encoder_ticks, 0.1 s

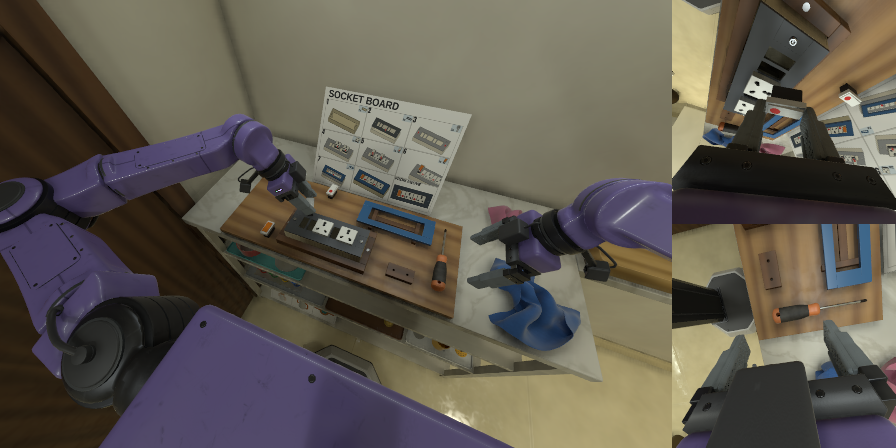R joints 137 62 51 123 -35 -77 -19, 415 -166 172, 0 37 -93, 100 -1 0, 94. L joints 109 82 74 124 86 77 129, 446 234 142, 18 -45 -87, 93 37 1, 44. Torso joints 743. Base. Head 22 55. Camera 117 27 588, 53 21 -82, 37 -93 0
3604,2754,2628,3450,1653,1168,1831,94,3293,2977,2894,3458,3026,2927,3515,44,743,0,0,2048,2297,2674

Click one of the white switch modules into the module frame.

3605,2754,2629,3450,1655,1167,1831,94,3248,2847,2913,3446,3096,2909,3399,32,742,0,0,2048,2298,2674
